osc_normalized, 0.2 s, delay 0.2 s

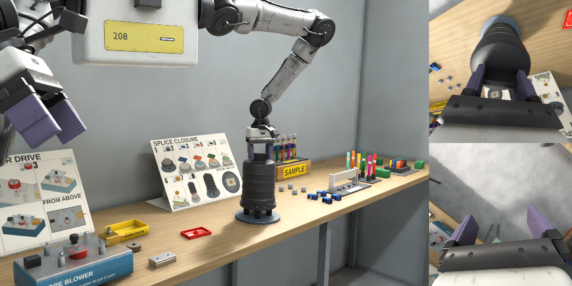R 546 -285 438, 34 46 -82, 88 -46 10, 94. L -108 503 236, 0 0 -100, -29 -96 0, 56. Base. Camera 1092 -363 502, -86 48 -15, 49 87 1

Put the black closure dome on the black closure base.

[0.000, 0.000, 0.000, 0.000, 0.000, 0.000, -1.00, -0.001, -0.001, -0.001, 0.008, 0.007, -0.629, 0.03, 0.000, 0.000, 0.000]
